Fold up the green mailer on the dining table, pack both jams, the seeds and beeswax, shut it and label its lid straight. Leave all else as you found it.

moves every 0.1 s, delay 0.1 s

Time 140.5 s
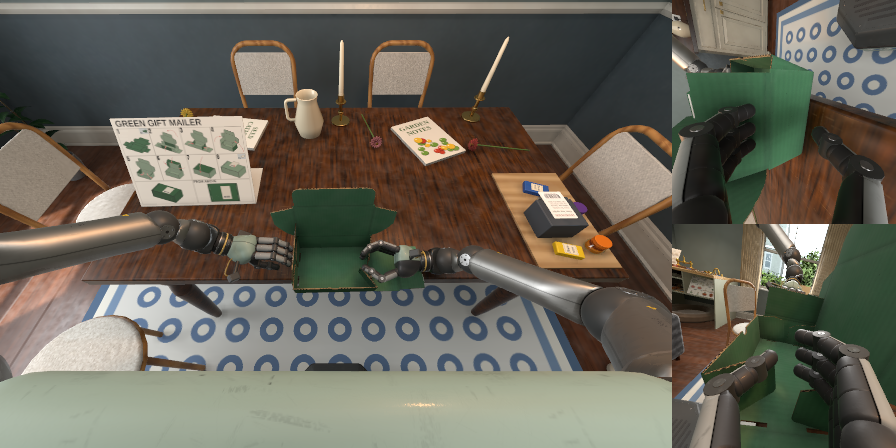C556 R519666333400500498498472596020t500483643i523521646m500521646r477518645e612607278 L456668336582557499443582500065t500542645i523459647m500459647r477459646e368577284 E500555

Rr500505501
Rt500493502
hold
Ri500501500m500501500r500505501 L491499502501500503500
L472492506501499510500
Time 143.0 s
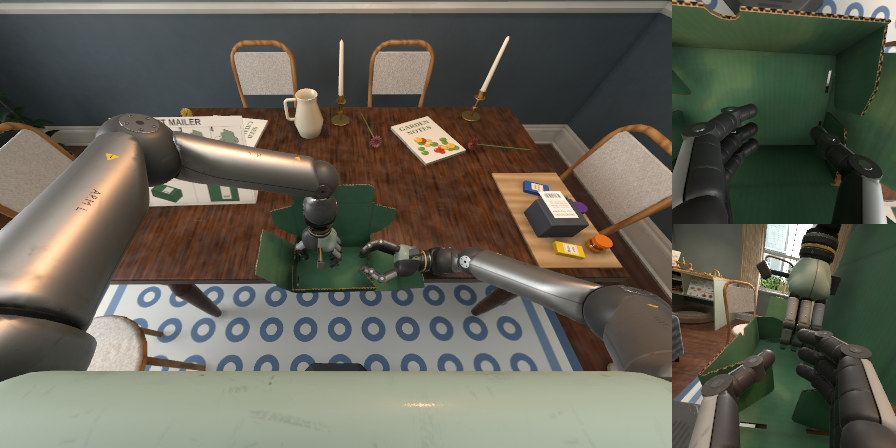C556 R519666333400499499499472596026t500481643i523524646m500524646r477521646e612606278 L484674341494600500400494499060t500540645i523462647m500462647r477462647e429564324 E500555

L501517500
L500513500
L498513499r500499500
L497513499r500497501
Li500497501m500497501r500496501
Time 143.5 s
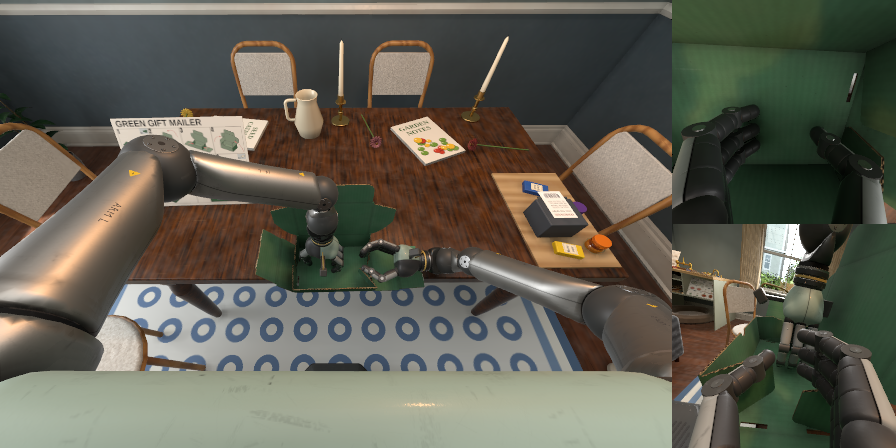C555 R519666334400499499499472596025t500481643i523524646m500524646r477522646e612607279 L486682342497600501400497499057t500540645i523464646m500464646r477465646e430570324 E500555

Li500496502m500496502
Lm500495502r500495502
R503507501496500498500t500493501i500501500m500501500r500503500 Li500495502r500494502
R503505503489500498500t500489502i500505500m500505500r500507500 L497511499m500494502
R504503505485499499500t500485501i500510500m500510500r500512500 Li500494502r500493501
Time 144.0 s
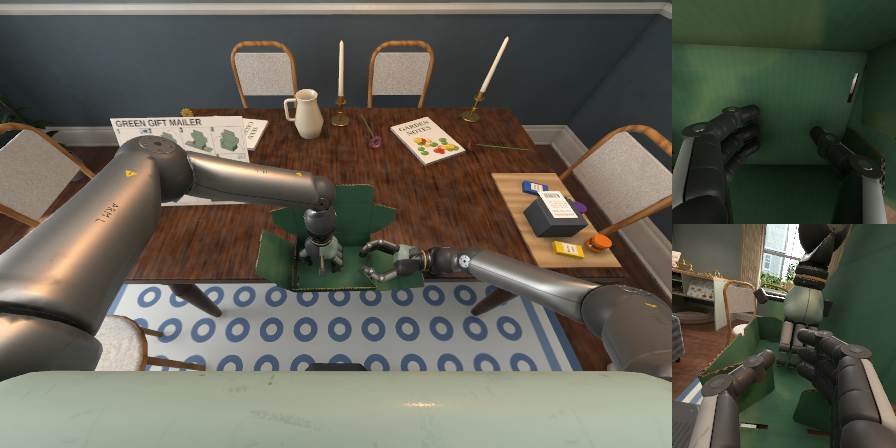C555 R519666334400499499499474597026t500480643i523524646m500524646r477522646e612607279 L485682342498600501400498499058t500540645i523464646m500464646r477465646e429570324 E500555

R504502507483499499500t500486501i500511500m500511500r500515501 Lm500494502r500493501
R503501509482500499500t500489500i500508500m500508500r500517501 L498511499i500494502
R503502510482500499500t500494500r500520501 Lm500494502r500493501
R503503510482499499500r500523501 Li500494502
R503504510481499499500r500526500 Lm500494501r500494501
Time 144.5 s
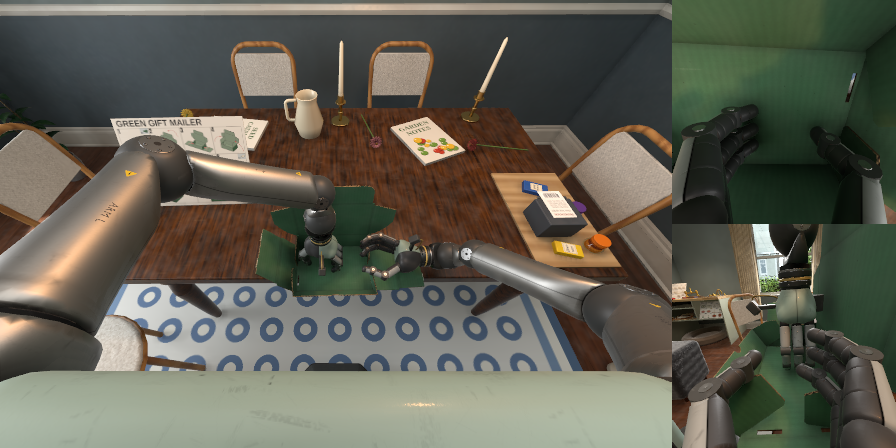C555 R519663336400500497497501600053t500464645i523535646m500535646r477521645e612606280 L485682343498600501400498499059t500540645i523463646m500463646r477462647e429570325 E500555

R504504510481500499500r500528500
R505505510482500499500r500530500 Lm500494501
R505506509486500499500t500498500i500501500m500501500r500534499
Rt500495500i500505500m500505500r500537497
R503511502t500491500i500508500m500508500r500541495
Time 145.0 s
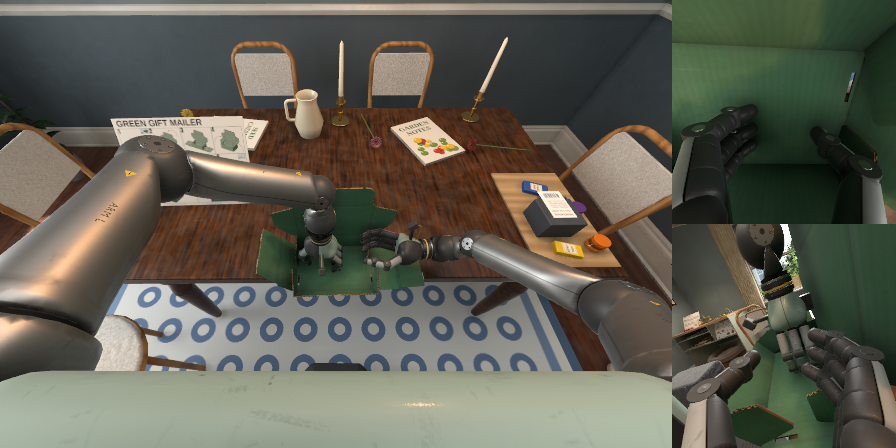C555 R520660339400500496496529596055t500463645i523535646m500535646r477528646e611606282 L485682343498600501400498499060t500540645i523462646m500462647r477461647e429570325 E500555

R503511501499500500500t500489500i500511500m500511500r500546493 Lr500496500
R504512500499500500500t500488500i500512500m500512500r500548490
R504513501499501499500t500487500i500512500m500512500r500547488 Li500495502
R504513501498501499500t500487500i500512500m500512500r500547485
R505514500497500499500t500487500i500512500m500512500r500544483 Lr500498501
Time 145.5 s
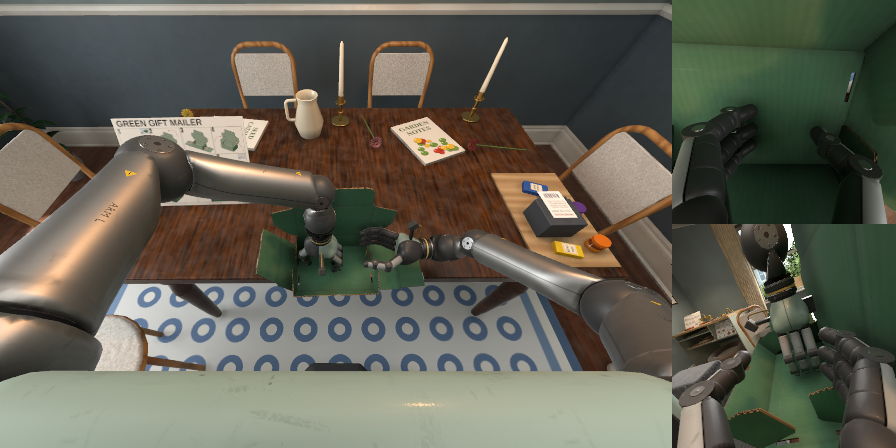C555 R519659339400499496496525597081t500450645i523549647m500549647r477554646e611606281 L485682343498600501400498499060t500540645i523462646m500462647r477460647e429570325 E500555

R505515500497500499500t500487500i500512500m500512500r500541481 Lm500494501
R505515500496501499500t500489500i500512500m500512500r500538480 Lr500500501
R505515499495501500500t500489501i500511500m500512500r500533481
R505515498494501500500t500488500i500508500m500510500r500525484 Lr500501500
R504515497494500500500i500506500r500516489
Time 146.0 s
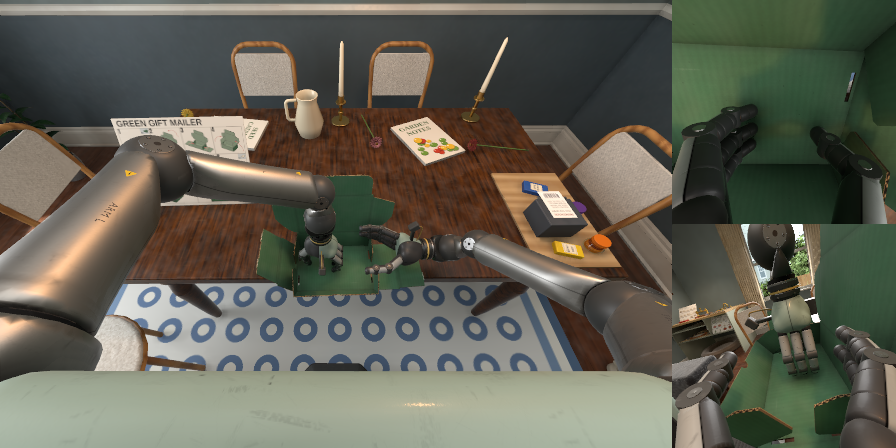C555 R520658338400500496496518598117t500433645i523568647m500568647r477590637e612605281 L485682343498600501400498499060t500540645i523462647m500462647r477460647e429570325 E500555

R503515496493500500500r500507495 Lr500501500
R503514497493501500500i500502500r500505496 Li500494502r500502500
R502513496493501500500r500504497
R502512496493501500500r500503497 Lr500502500
R501511496494501500500r500503498 Li500493501
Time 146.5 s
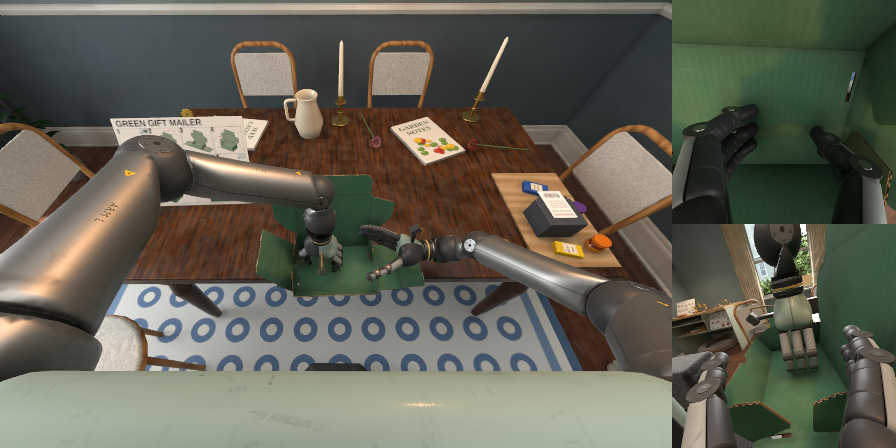C555 R520659337400501496496514599126t500424645i523574647m500574647r477590639e613605280 L485682343498600500400498499059t500540645i523463647m500462647r477460647e429570324 E500555

R501511496r500502498 Lr500503500
R501509496495500501500r500502498 Li500492501m500493501
R501509496496500501500r500501497
R501508498497500500500r500500498
R501507498497500500500r500498498 Lr500504501
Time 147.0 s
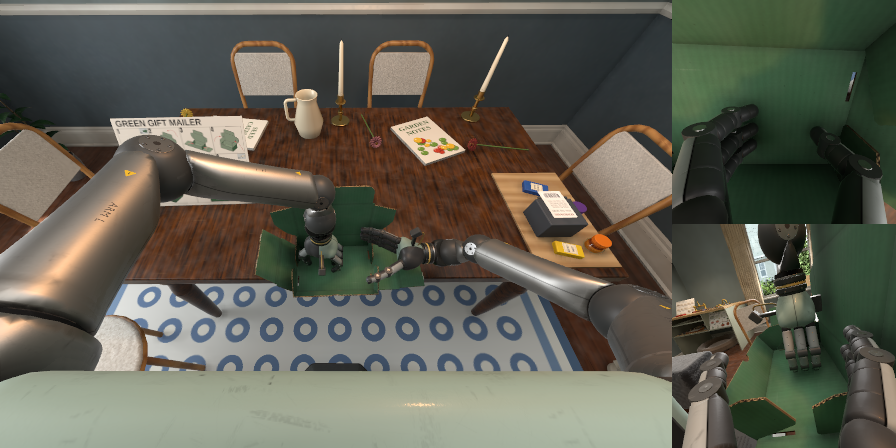C555 R520660335400500496496513599126t500424645i523574647m500574647r477582643e613605279 L485682342498600501400498499059t500540645i523463646m500463646r477460647e429570324 E500555

R501507498497500500500r500499499
R501507497498500500500r500500499 Li500491502m500492501
R501506497498500500500r500501500 Lr500505500
R501506497498500500500r500500501
R501506496499500500500r500499502
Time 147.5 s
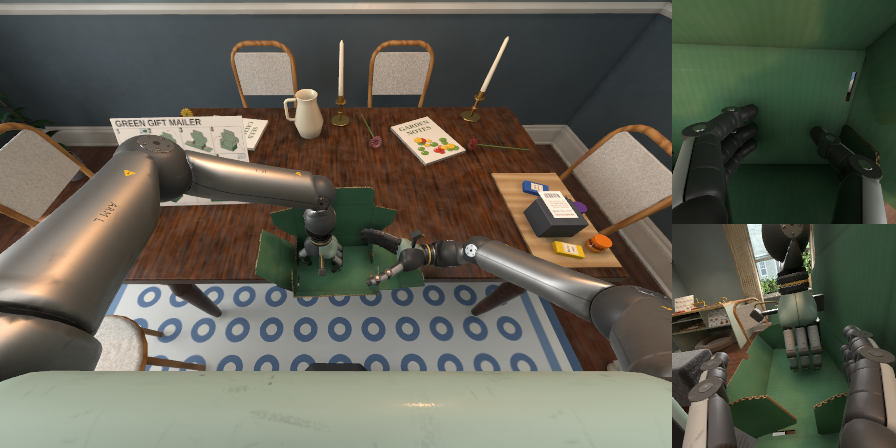C555 R520660334400500496496511599126t500424645i523574647m500574647r477577643e614605278 L485681342498600501400498500060t500540645i523463646m500462647r477461647e429570324 E500555

R501505496499501500500r500498502
R500504496499501501500r500496503 Lr500505500
Rr500495503 Lr500506500
R500504498498500500500r500494503 Li500490502
hold
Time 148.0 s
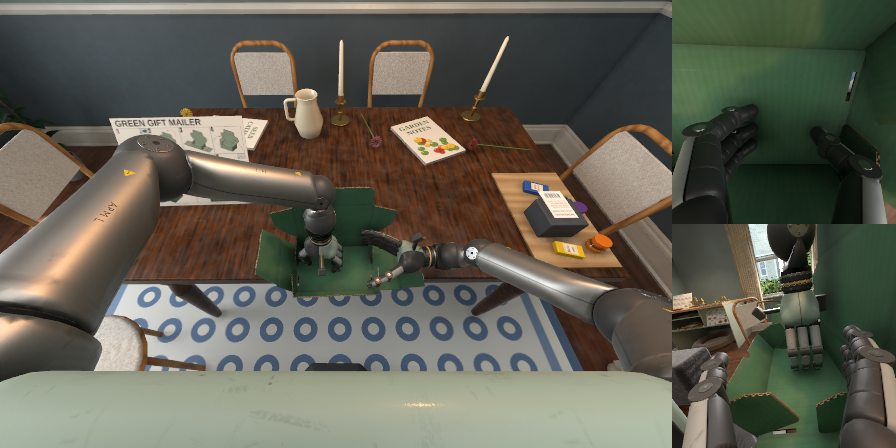C555 R521661333400500496496508600126t500424645i523574647m500574647r477578645e614605277 L485681342498600501400498500059t500540645i523463646m500462647r477461647e429570324 E500555

Rr500494502 Lm500491501
Rr500495502 Li500490501
R499505497501500500500r500495502 Li500489501
R499509496507500500500
R499512496512500501500
R499513496513500501500
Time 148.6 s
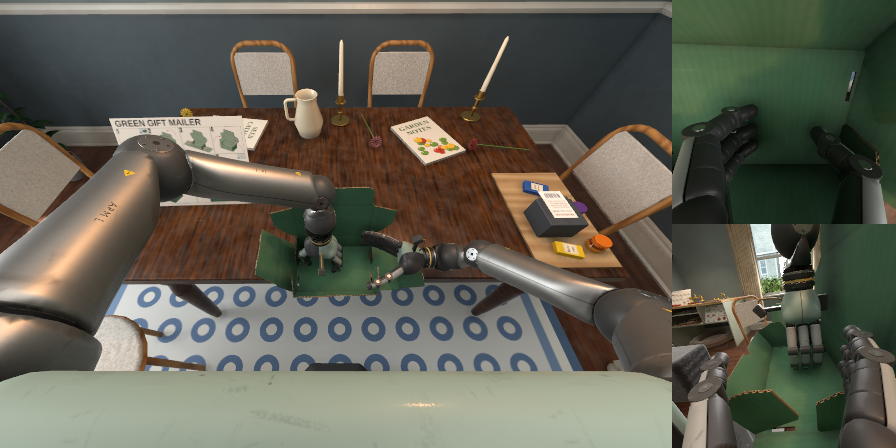C555 R521662332400500496496503600126t500424645i523574647m500574647r477573647e614605277 L485681342498600500400498500060t500540645i523462646m500462647r477463647e429570324 E500555

R499511497511500501500t500503500i500497500m500497500r500497500 Lr500503500
R499508499505500500500t500507500i500493500m500494500r500494500
R499505501501500500500t500510500i500490500m500491500r500491500
Rt500511500i500490500m500490500r500489500
R500505502501500500500t500510500i500490500m500490500r500488500
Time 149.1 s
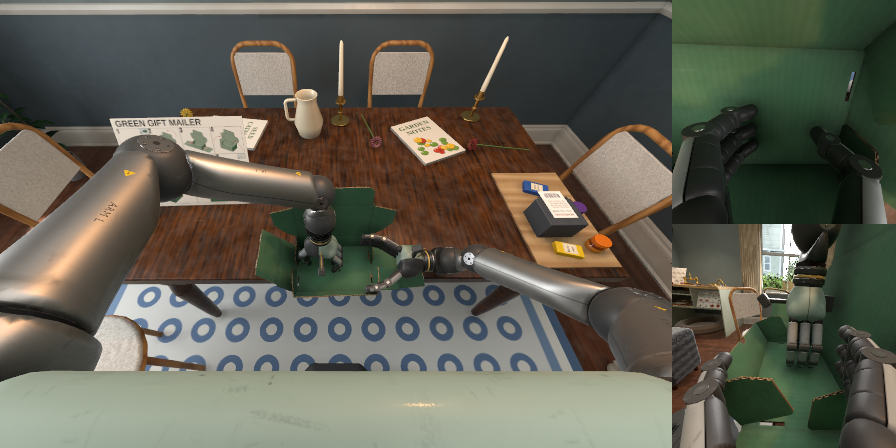C555 R520665332400500497497486599120t500430645i523567647m500568647r477568647e613606278 L485682342498600501400498500060t500540645i523462646m500462646r477463647e429570324 E500555

R500505502t500508500i500489500m500490500r500488500
R500506502502500500500t500507499i500489499m500490499r500488500 Lr500502500
R500506502t500507499i500489499m500490499r500488500 Lm500492501
R500506502t500507500i500490500m500490500r500487501
R500506502502500501500t500508500i500489500m500489500r500487500
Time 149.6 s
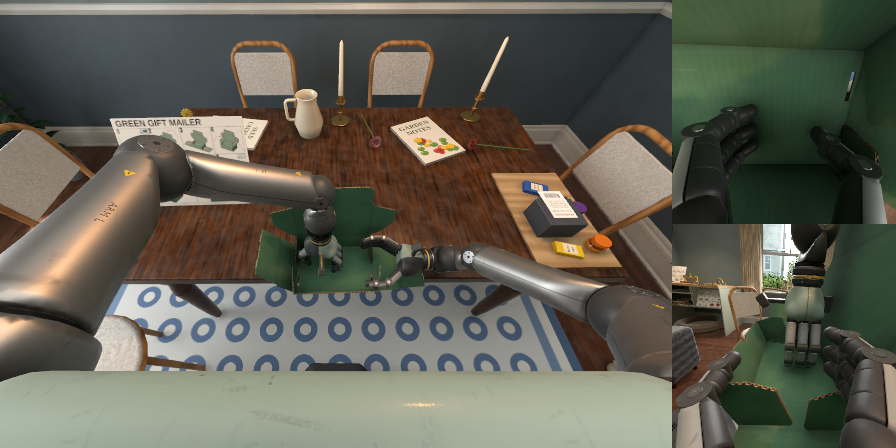C555 R521665333400500496496485599094t500441645i523551646m500552647r477553646e613606279 L485682342498600501400498500060t500540645i523462646m500461646r477463647e429570324 E500555

R500506502503500501500t500509500i500489500m500488500r500487500 Li500489502
R499507501t500510500i500488500m500488500r500488500
R499507501503500500500t500510500i500495500m500490500r500489500 Lm500493501
Rt500510500i500495500m500495500r500495500 Lr500502500
R500507501503500501500t500510500i500496500m500496500r500495500
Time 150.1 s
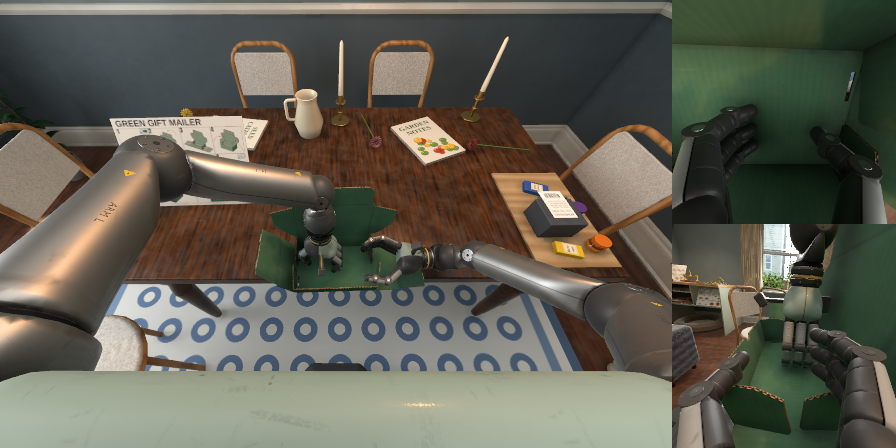C555 R521665334400501496496484599068t500451645i523536646m500537647r477538647e612605280 L485682342498600500400498500060t500540645i523462646m500461646r477463647e429570324 E500555

R499507501t500510500r500496500
R499507501503501501500t500504500m500497500r500497500 Lr500501500
R499507500503501501500t500516498i500491499m500490499r500490499
R499506500t500527493i500485497m500485497r500484497
R499506501502500501500t500526493
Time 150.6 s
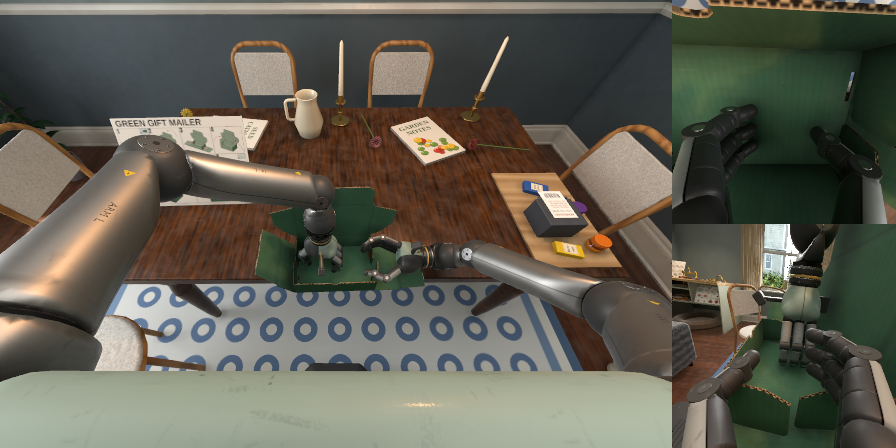C555 R521665335400501496496481598049t500464645i523532646m500531647r477533646e612606280 L485682342498600500400498500060t500540645i523462646m500461646r477462646e429570324 E500555

R499506501502500501500t500515496i500495499m500495499r500492499
R499506500t500499501i500503501m500504501r500499500
R499505500501500500500t500490504i500507502m500508502r500503501 Lm500494501
R500505500t500487504i500508501m500508501r500504501
R500506501500500501500t500488503i500506501m500506501r500505501
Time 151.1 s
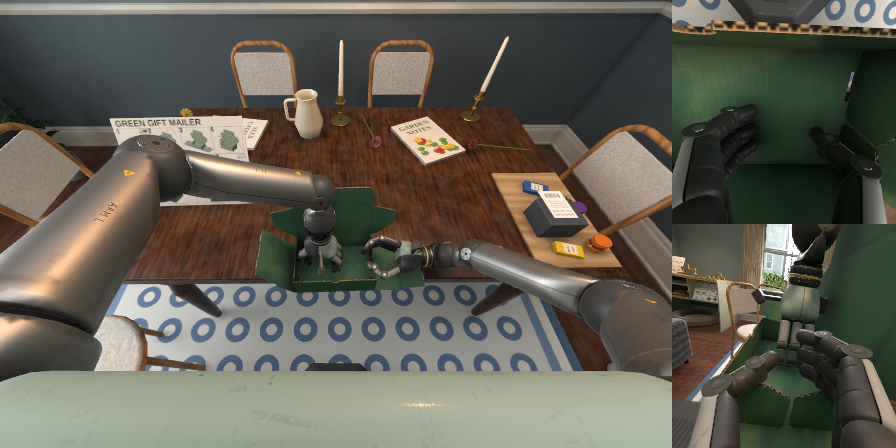C555 R520665336400500496496477597022t500484641i523523645m500524645r477525645e611606281 L485682342498600500400498500061t500540645i523462646m500461646r477462646e429570324 E500555

Rt500489503i500505501m500504501r500505501
R500507500501500500500t500491502m500503501
Rt500492501i500503500 Lr500500501
R501508500501500500500t500493501i500501500r500502500
R501509500t500495501i500499500r500501500
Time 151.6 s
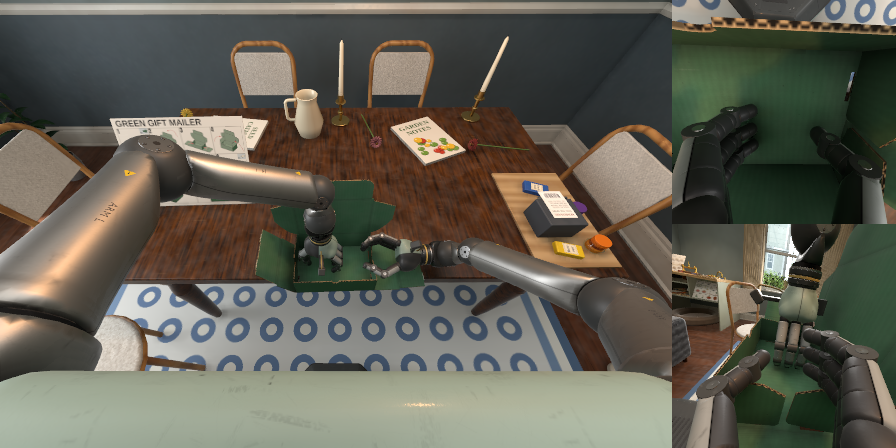C555 R520665337400500496496476597038t500474644i523530646m500530647r477529646e610606282 L485682342498600500400498500061t500540645i523462646m500461646r477462646e429570324 E500555

R501510499t500496501i500498500m500498500r500499500
R501511498501501500500t500497501i500497500r500498500 Lm500495501
Rt500496501
R501512498501500501500
R501513498501500501500t500495501
